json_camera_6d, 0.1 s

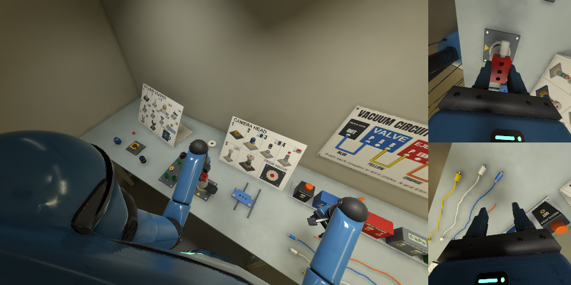R 427 350 688, 0 64 77, -32 -73 60, 54. L -63 167 849, 0 64 77, 52 -66 54, 36. Base. Camera 916, 0 -64 -77
{"right": {"position": [0.427, 0.350, 0.688], "rotation": [-0.947, 0.248, -0.205, -0.322, -0.730, 0.603], "gripper": 0.054}, "left": {"position": [-0.063, 0.167, 0.849], "rotation": [-0.852, -0.402, 0.335, 0.523, -0.655, 0.545], "gripper": 0.036}, "base": [0.000, 0.000, 0.000]}

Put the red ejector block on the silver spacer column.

{"right": {"position": [0.427, 0.350, 0.688], "rotation": [-0.947, 0.248, -0.205, -0.322, -0.730, 0.603], "gripper": 0.054}, "left": {"position": [-0.063, 0.170, 0.853], "rotation": [-0.852, -0.407, 0.329, 0.523, -0.652, 0.549], "gripper": 0.000}, "base": [0.000, 0.000, 0.000]}
